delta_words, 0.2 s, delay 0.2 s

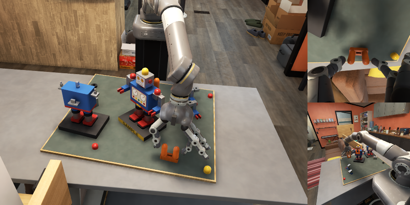R 96 673 630, -6 97 -22, 96 0 -27, 76, tips 0 -51 176, 30 125 157, 0 48 178, -30 125 157. Base. Camera 752, 3 60 80, 100 -5 0

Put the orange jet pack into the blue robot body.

R down 15 tipaway 0 open 1t500500499i500500500m500500500r500500500
